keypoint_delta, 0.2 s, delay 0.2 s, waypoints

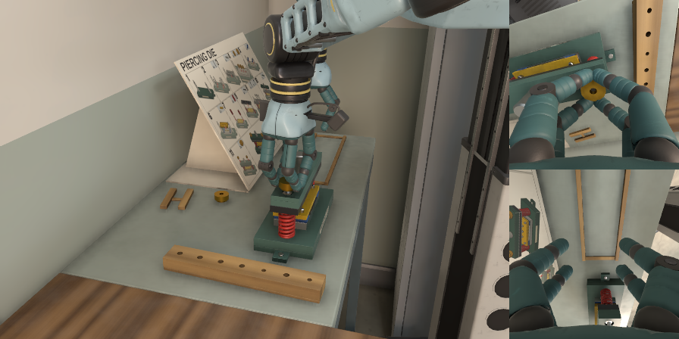R 120 336 1032, 0 100 0, 96 0 -29, 56, tips 18 -36 131, 19 36 131, -19 36 131, -19 -36 131. L 51 326 702, 0 100 0, -53 0 -85, 0, tips 19 5 130, 19 -8 130, -19 -8 129, -19 7 130. Base. Camera 1273, 0 40 92, 100 1 0

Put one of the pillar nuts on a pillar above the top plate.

R500500500496499501505500499t500500499i500500500m500500500r500499500 L500499500486501479514501522t500515501i500487501m500486502r500514501 B500500500
